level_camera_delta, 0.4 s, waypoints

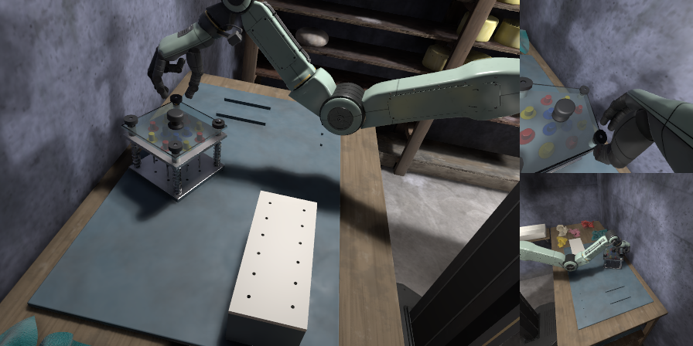R -153 430 772, -7 100 -2, -98 -7 -16, 39, tips 20 27 149, 31 85 150, 8 85 150, -13 48 79. Base. Camera 1493, 8 66 75, 99 -12 0

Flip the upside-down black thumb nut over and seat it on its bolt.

R501495499500500500503t500496501i499506502m500495498r500501500 B500500500
